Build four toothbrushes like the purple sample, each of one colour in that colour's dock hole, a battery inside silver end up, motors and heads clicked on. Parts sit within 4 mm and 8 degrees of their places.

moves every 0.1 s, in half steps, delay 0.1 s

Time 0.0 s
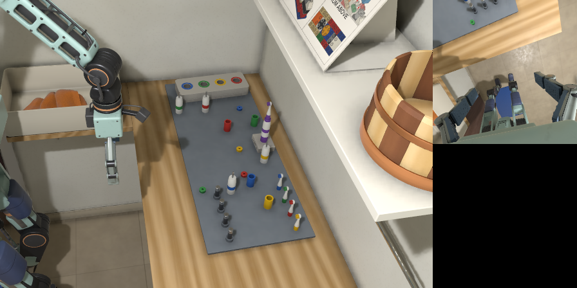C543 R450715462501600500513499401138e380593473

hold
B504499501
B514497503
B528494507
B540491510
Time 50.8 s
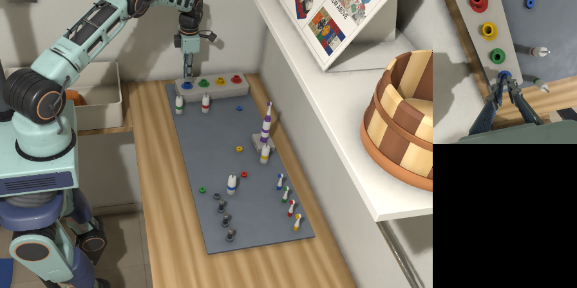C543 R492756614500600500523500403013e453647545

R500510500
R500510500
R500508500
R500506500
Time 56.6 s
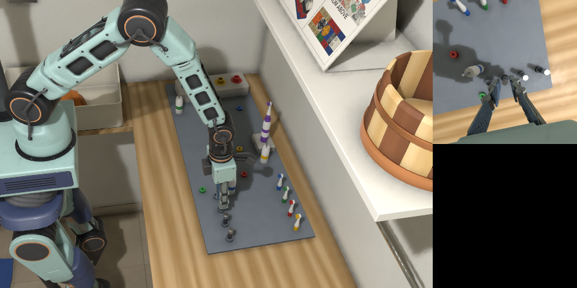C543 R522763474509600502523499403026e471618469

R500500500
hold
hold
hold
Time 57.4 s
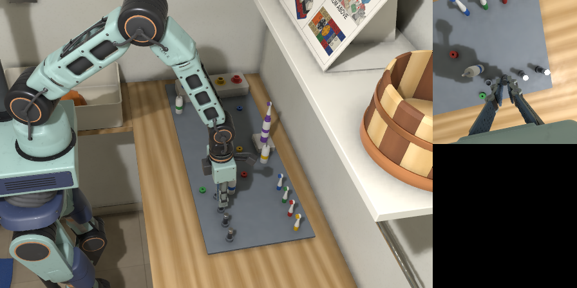C543 R522763474509600502523499403013e471618469

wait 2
R500490500
R501478502
R499464506
R498456517
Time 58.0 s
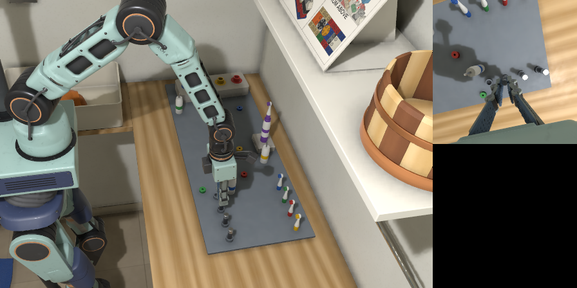C543 R522760475509600502523499403013e469615469

R495456539
R493460563
R492466585
R490470599
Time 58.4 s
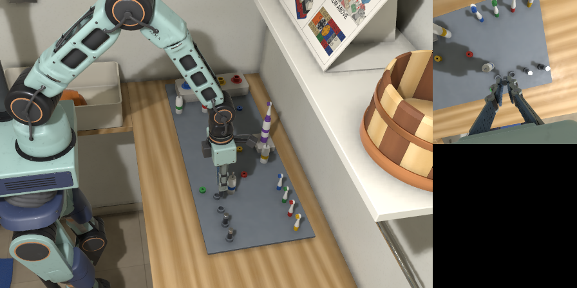C543 R521750485509600501523499403013e463609476

R488472605
R487476604e484492545
R488478605
R488480605
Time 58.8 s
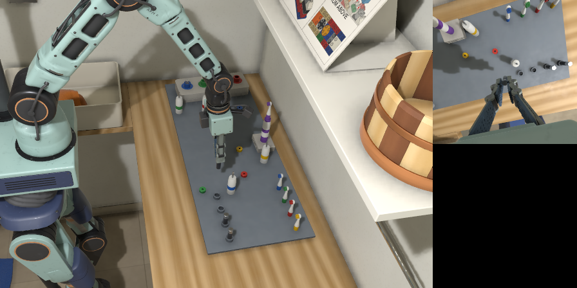C543 R518745508509600501522499403013e460607488

R489480607
R488482605
R488484605
R488484605
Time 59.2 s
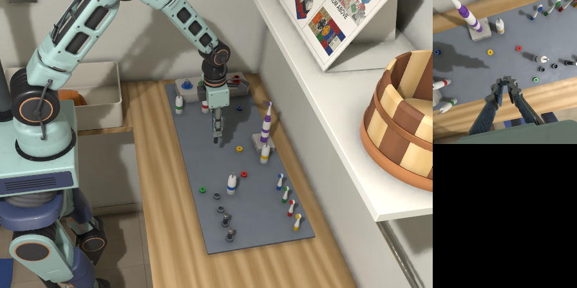C543 R516740531509600501522499403013e457608500

R488484605
R488484605
R489486607
R489488607
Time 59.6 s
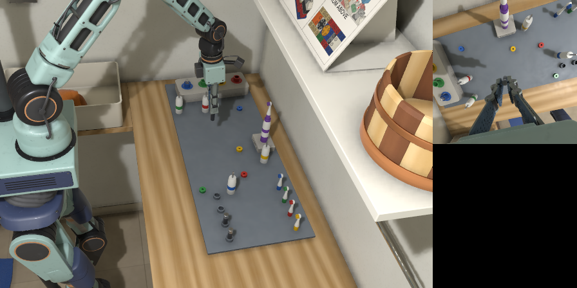C543 R514737555509600501522499403013e456612511

R488490605
R488492608
R488494608
R489496607
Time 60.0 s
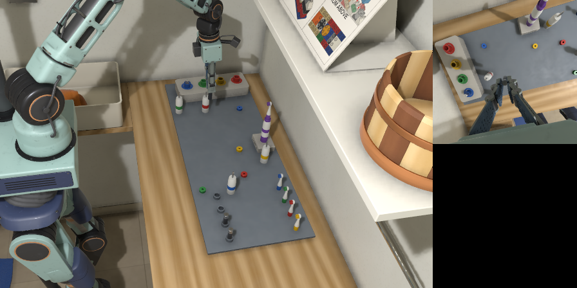C543 R511735575509600501522499403013e456618520

R488502608
R489508607
R489518604
R489526600
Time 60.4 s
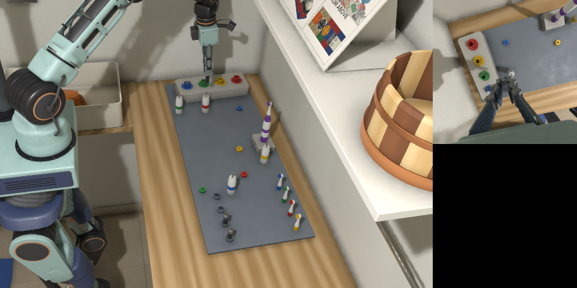C543 R509735602509600501522499403013e455635537

R491538580
R496544556
R499540531
R500530513
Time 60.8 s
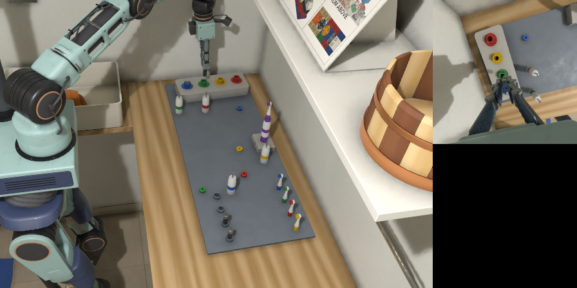C543 R507744617509600501522499403013e455651546

R500518503
R500510500
hold
hold
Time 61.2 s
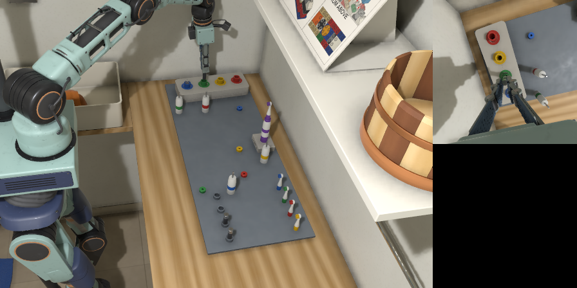C543 R507748618509600502522500403013e455652546

R500500500
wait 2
R499502498
R499504498
R499506498
R499510498
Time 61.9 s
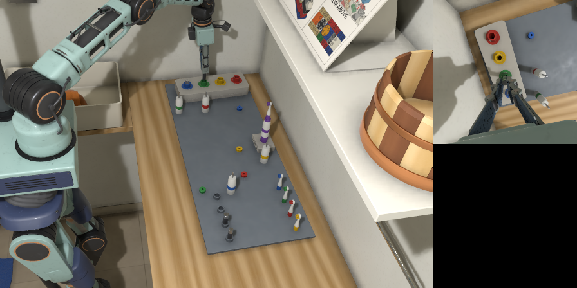C543 R507748618509600502523500403013e455652546

R500512500
R500512500
R500510500
R500510500
